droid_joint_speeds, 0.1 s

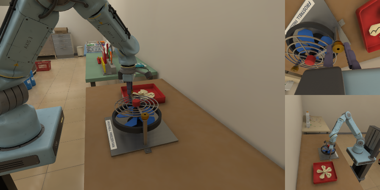R joints 37 40 59 115 -60 60 -125, 505 41 142, 0 0 -100, 42 91 0, 27. Torso joints 522. Base. Camera 356 -621 429, 28 87 -41, 95 -31 -2

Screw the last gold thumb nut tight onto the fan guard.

[-0.05, -0.08, -0.09, 0.04, 0.11, -0.09, 0.54, 0.78, 0.000, 0.000, 0.000, 0.00]
